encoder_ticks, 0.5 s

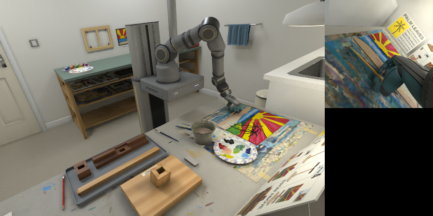R joints -20 59 26 122 49 -50 -27, 356 240 -2, 0 0 -100, 100 8 0, 5, tips 14 27 91, 15 52 91, 5 37 62. Torso joints 585. Base. Camera 895 -626 551, -74 50 -45, 59 80 -10
1823,2723,2349,3431,2606,1477,1740,5,14,27,91,15,52,91,5,37,62,585,0,0,2048

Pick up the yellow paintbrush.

1822,2725,2349,3430,2608,1478,1739,0,15,34,91,16,44,92,5,37,63,585,0,0,2048
